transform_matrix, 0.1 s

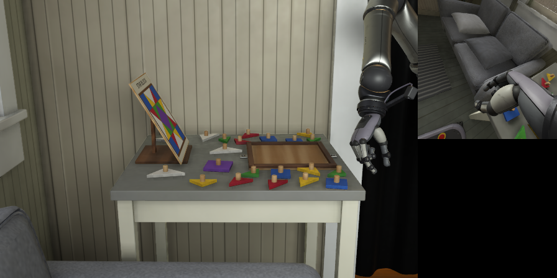R 247 246 72, -42 14 -89, 70 68 -23, 15, tips 13 20 104, 13 59 105, 5 36 63, -9 34 55. Base. Camera 342 1275 406, 27 -93 -27, -96 -27 -2
matrix: -0.574 0.700 -0.425 0.247 0.724 0.677 0.137 0.246 0.383 -0.229 -0.895 0.072; gripper: 0.015; thumb: 0.013 0.020 0.104; index: 0.013 0.059 0.105; middle: 0.005 0.036 0.063; ring: -0.009 0.034 0.055
base: 0.000 0.000 0.000

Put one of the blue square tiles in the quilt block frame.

matrix: -0.591 0.754 -0.288 0.278 0.777 0.627 0.046 0.221 0.215 -0.196 -0.957 0.056; ring: -0.009 0.033 0.055
